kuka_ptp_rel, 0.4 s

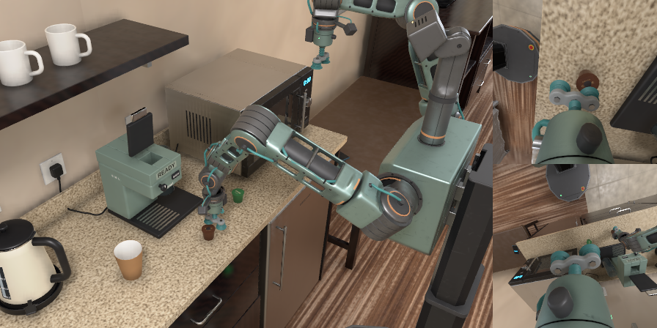R joints 160 2 42 71 -73 -105 113, 388 -14 553, 0 0 -100, 0 100 0, 40. L joints 123 15 21 94 29 -28 -104, 572 252 64, -1 0 -100, 100 1 -1, 40. Torso joints 756. Camera -138 1138 1073, 46 -69 -57, -83 -56 1

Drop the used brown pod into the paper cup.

R: PTP_REL {A1 -0.13, A2 0.03, A3 0.22, A4 -0.17, A5 0.40, A6 -0.20, A7 -0.23}
L: PTP_REL {A1 -3.76, A2 0.42, A3 0.38, A4 -1.79, A5 -0.06, A6 1.96, A7 -0.92}
L: GRIP(0.0)
